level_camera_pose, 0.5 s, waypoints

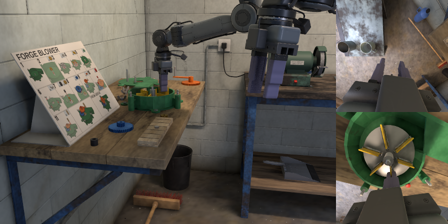R -21 302 1354, 0 100 0, -31 0 95, 2. L 187 145 635, -11 99 -5, -38 0 92, 39. Base. Camera 1217, 0 29 96, 100 0 0
R495576588500600500469500595002 L547536409489599495462500592039 B500500500

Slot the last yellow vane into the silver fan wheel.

R495577588500600500468500595000
